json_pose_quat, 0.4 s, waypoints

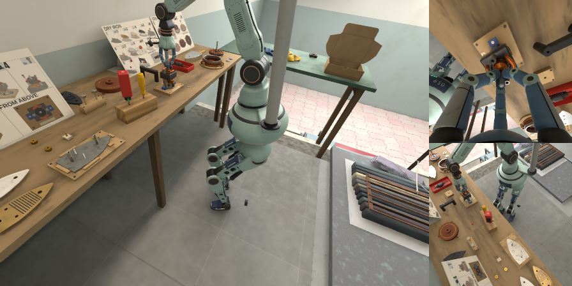R 414 -190 972, 0 1 -100, 10 -99 -1, 4, tips 0 -9 147, 10 6 147, -8 5 147. Base. Camera 193 950 1412, -7 -75 -66, -99 0 10
{"arm": {"position": [0.414, -0.190, 0.972], "rotation": [0.004, -0.999, -0.051, -0.001], "gripper": 0.004, "thumb": [0.000, -0.009, 0.147], "index": [0.010, 0.006, 0.147], "middle": [-0.008, 0.005, 0.147]}, "base": [0.000, 0.000, 0.000]}

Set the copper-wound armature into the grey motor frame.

{"arm": {"position": [0.414, -0.190, 0.970], "rotation": [0.004, -0.999, -0.051, 0.000], "gripper": 0.025, "thumb": [0.000, -0.019, 0.147], "index": [0.019, 0.011, 0.147], "middle": [-0.018, 0.010, 0.147]}}
